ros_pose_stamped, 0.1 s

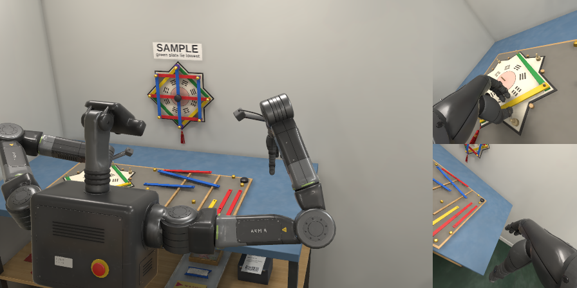R 365 -413 277, 0 0 -100, 100 0 0, 96, tips 15 -12 123, 21 106 124, 4 106 125, -13 107 122, -28 104 102. L 511 255 37, 13 6 -99, -65 -75 -13, 19, tips 15 -30 124, 24 -64 125, 6 -64 125, -10 -40 66, -22 -39 58. Base. Camera -836 -599 853, 88 27 -39, 28 -96 -3
right_pose: {position: {x: 0.3654, y: -0.4129, z: 0.2769}, orientation: {x: -0.707, y: -0.707, z: 0.000, w: 0.001}}
right_gripper: {position: 0.0960}
right_thumb: {thumb_x: 0.0150, thumb_y: -0.0120, thumb_z: 0.1231}
right_index: {index_x: 0.0211, index_y: 0.1056, index_z: 0.1242}
right_middle: {middle_x: 0.0040, middle_y: 0.1062, middle_z: 0.1253}
right_ring: {ring_x: -0.0125, ring_y: 0.1067, ring_z: 0.1216}
right_little: {little_x: -0.0281, little_y: 0.1044, little_z: 0.1022}
left_pose: {position: {x: 0.5109, y: 0.2550, z: 0.0366}, orientation: {x: -0.933, y: 0.352, z: -0.049, w: 0.049}}
left_gripper: {position: 0.0188}
left_thumb: {thumb_x: 0.0152, thumb_y: -0.0299, thumb_z: 0.1245}
left_index: {index_x: 0.0240, index_y: -0.0637, index_z: 0.1253}
left_middle: {middle_x: 0.0062, middle_y: -0.0636, middle_z: 0.1254}
left_ring: {ring_x: -0.0100, ring_y: -0.0400, ring_z: 0.0659}
left_little: {little_x: -0.0218, little_y: -0.0392, little_z: 0.0584}
base: {forward: 0.0000, left: 0.0000, turn_left: 0.000}

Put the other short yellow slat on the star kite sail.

right_pose: {position: {x: 0.3653, y: -0.4128, z: 0.2770}, orientation: {x: -0.707, y: -0.707, z: 0.000, w: 0.001}}
left_pose: {position: {x: 0.5109, y: 0.2546, z: 0.0516}, orientation: {x: -0.933, y: 0.352, z: -0.050, w: 0.049}}
left_gripper: {position: 0.0186}
left_thumb: {thumb_x: 0.0152, thumb_y: -0.0299, thumb_z: 0.1239}
left_index: {index_x: 0.0239, index_y: -0.0634, index_z: 0.1250}
left_middle: {middle_x: 0.0061, middle_y: -0.0637, middle_z: 0.1253}
left_ring: {ring_x: -0.0101, ring_y: -0.0407, ring_z: 0.0658}
left_little: {little_x: -0.0207, little_y: -0.0392, little_z: 0.0600}
base: {forward: -0.0001, left: -0.0001, turn_left: 0.000}
